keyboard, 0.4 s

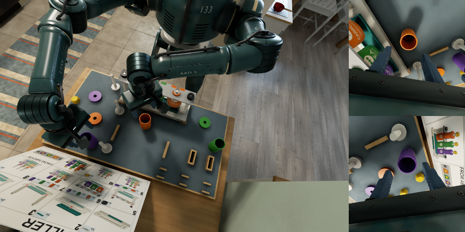R -230 544 147, 1 100 1, -45 2 -90, 62. L -33 514 240, 2 100 -2, -83 0 -55, 62. Base. Camera 1416, 13 91 39, 99 -14 0

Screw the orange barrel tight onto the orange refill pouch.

L> d2 f23 s7 i1 q3
